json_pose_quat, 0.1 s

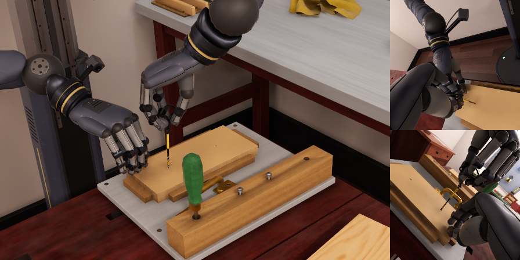R 431 -92 37, 36 14 -92, 87 32 39, 0, tips 15 40 124, 21 56 125, 4 56 125, -12 57 121, -28 58 110. L 463 -39 119, -2 -7 -100, 74 67 -6, 1, tips 15 -36 124, 21 -52 126, 4 -52 125, -13 -53 122, -27 -54 109. Base. Camera 1218 -511 617, -71 49 -51, 60 80 -6
{"right": {"position": [0.431, -0.092, 0.037], "rotation": [0.111, 0.561, 0.804, 0.162], "gripper": 0.000, "thumb": [0.015, 0.040, 0.124], "index": [0.021, 0.056, 0.125], "middle": [0.004, 0.056, 0.125], "ring": [-0.012, 0.057, 0.121], "little": [-0.028, 0.058, 0.110]}, "left": {"position": [0.463, -0.039, 0.119], "rotation": [0.007, 0.405, 0.913, -0.038], "gripper": 0.001, "thumb": [0.015, -0.036, 0.124], "index": [0.021, -0.052, 0.126], "middle": [0.004, -0.052, 0.125], "ring": [-0.013, -0.053, 0.122], "little": [-0.027, -0.054, 0.109]}, "base": [0.000, 0.000, 0.000]}

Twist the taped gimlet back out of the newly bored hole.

{"right": {"position": [0.431, -0.093, 0.029], "rotation": [0.110, 0.562, 0.805, 0.158], "gripper": 0.014, "thumb": [0.015, 0.026, 0.127]}, "left": {"position": [0.464, -0.040, 0.115], "rotation": [0.007, 0.385, 0.922, -0.037], "gripper": 0.000, "thumb": [0.015, -0.040, 0.124], "index": [0.021, -0.050, 0.126], "middle": [0.004, -0.051, 0.125], "ring": [-0.013, -0.051, 0.122], "little": [-0.027, -0.053, 0.109]}}
